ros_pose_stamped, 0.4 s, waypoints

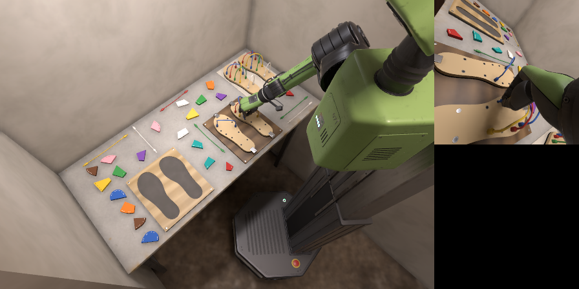R 206 -421 59, 7 -13 -99, 99 10 5, 0, tips 12 38 125, 17 50 125, 6 44 69, -10 41 62. Base. Camera 392 323 1105, -3 -49 -87, -100 5 1
pose: {position: {x: 0.2060, y: -0.4208, z: 0.0591}, orientation: {x: 0.670, y: 0.739, z: -0.027, w: 0.069}}
gripper: {position: 0.0000}
thumb: {thumb_x: 0.0122, thumb_y: 0.0385, thumb_z: 0.1246}
index: {index_x: 0.0173, index_y: 0.0499, index_z: 0.1251}
middle: {middle_x: 0.0064, middle_y: 0.0436, middle_z: 0.0693}
ring: {ring_x: -0.0099, ring_y: 0.0410, ring_z: 0.0615}
base: {forward: 0.0000, left: 0.0000, turn_left: 0.000}

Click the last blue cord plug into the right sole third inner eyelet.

pose: {position: {x: 0.2058, y: -0.4209, z: 0.0589}, orientation: {x: 0.669, y: 0.739, z: -0.027, w: 0.068}}
gripper: {position: 0.0052}
thumb: {thumb_x: 0.0147, thumb_y: 0.0322, thumb_z: 0.1242}
index: {index_x: 0.0158, index_y: 0.0613, index_z: 0.1252}
middle: {middle_x: 0.0064, middle_y: 0.0436, middle_z: 0.0741}
ring: {ring_x: -0.0099, ring_y: 0.0402, ring_z: 0.0657}
